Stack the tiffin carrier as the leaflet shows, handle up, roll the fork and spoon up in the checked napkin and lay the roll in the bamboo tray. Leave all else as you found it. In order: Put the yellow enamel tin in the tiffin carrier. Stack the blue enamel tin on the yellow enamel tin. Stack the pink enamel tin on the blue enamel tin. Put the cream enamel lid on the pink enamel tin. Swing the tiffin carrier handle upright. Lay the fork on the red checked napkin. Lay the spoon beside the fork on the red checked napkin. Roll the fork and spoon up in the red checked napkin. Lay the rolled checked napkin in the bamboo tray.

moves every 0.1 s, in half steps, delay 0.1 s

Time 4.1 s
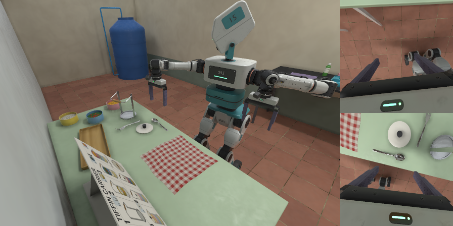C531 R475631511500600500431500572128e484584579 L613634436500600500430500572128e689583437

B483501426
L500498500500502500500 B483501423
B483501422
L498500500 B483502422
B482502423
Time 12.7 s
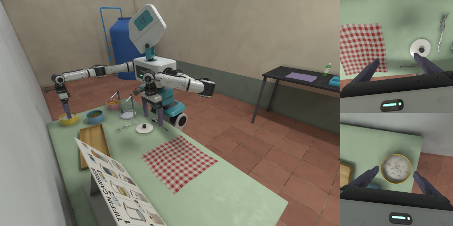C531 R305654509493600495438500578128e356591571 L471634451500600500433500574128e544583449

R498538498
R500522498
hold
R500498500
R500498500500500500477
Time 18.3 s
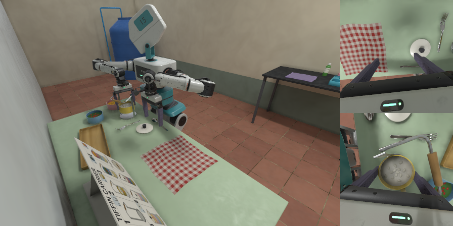C531 R411652527505600493416500446120e352581583 L471634451500600500433500574128e544583449

R500532500
R500522500
R500518500
R500518500
hold
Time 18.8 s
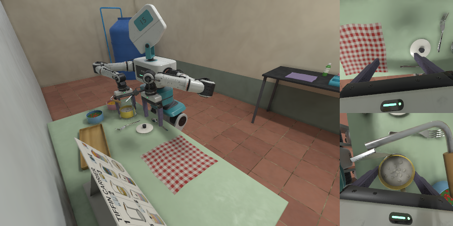C531 R411660527505600492416500446120e352586582 L471634451500600500433500574128e544583449

hold
R500504502500500500510
hold
hold
R500500500500500500500
R500494500
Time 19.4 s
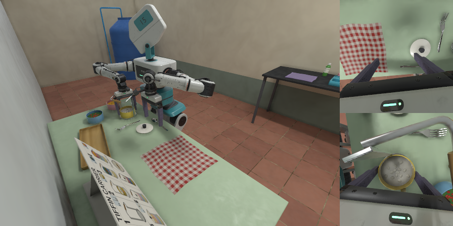C531 R411661527505600492416500446128e352587582 L471634451500600500433500574128e544583449

R498472498
R498444500
R500424500e503452506
R500412500
R500408498
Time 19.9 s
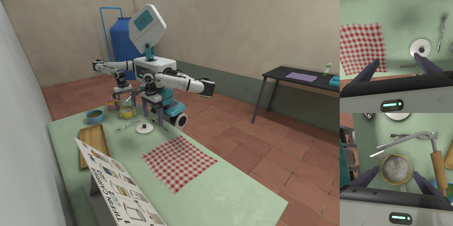C531 R411650527505600492416500446128e352581583 L471634451500600500433500574128e544583449

R500410500
R500410500
R496410499
R475420494502500500500
R449432486502498502500
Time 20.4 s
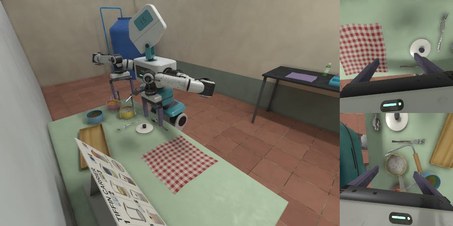C531 R411624527505600492416500446128e354568585 L471634451500600500433500574128e544583449

R426450480502498502500e499486520
R411466478502498502500
R403478478502498502500
R401490476503498504500
R401506476503498504500e497508505
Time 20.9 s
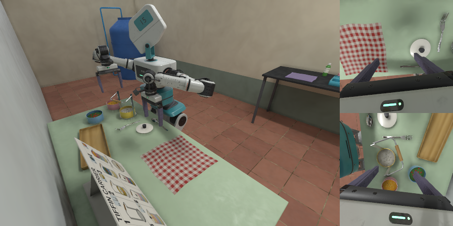C531 R390611522505600495417501445128e354566589 L471634451500600500433500574128e544583449

R405522475503498504500e499496508
R415546478503498504500e497506505
R428568482501498504500e492526499
R441584486501498504500e490538500
R449590488503498504500e491540497
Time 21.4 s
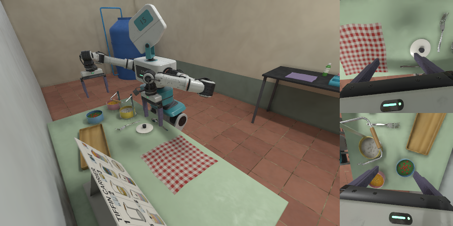C531 R366620517503600498418501443128e353570590 L471634451500600500433500574128e544583449

R456590489503498504500e493540493
R460584489501498504500e495536493
R466566491
R475546494500498502500
R488524498
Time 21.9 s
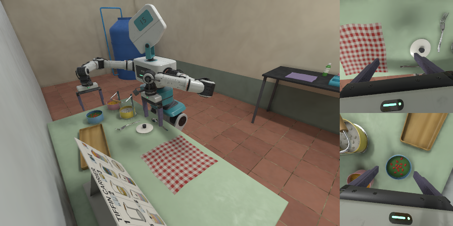C531 R354643514501600500419501441128e351580589 L471634451500600500433500574128e544583449

R498508498
hold
hold
R500522500
R500544500
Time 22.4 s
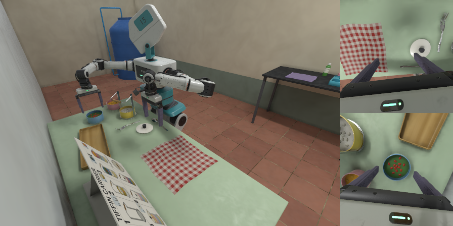C531 R352646513500600500420500441128e351581588 L471634451500600500433500574128e544583449

R500550500500502502500
R500546498
R500542500
R500536500
R500520500
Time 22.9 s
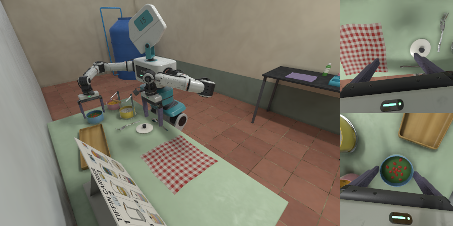C531 R352659513500600500419500441128e350587588 L471634451500600500433500574128e544583449

hold
R500500500
R500500500500500500477
hold
hold
hold
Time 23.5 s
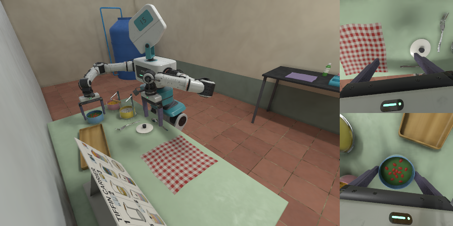C531 R352661513500600500419500441120e350589588 L471634451500600500433500574128e544583449

R500494500
R500474500
R502448500e501470504
R506432501e502462502
R513424504500502500500e503462504
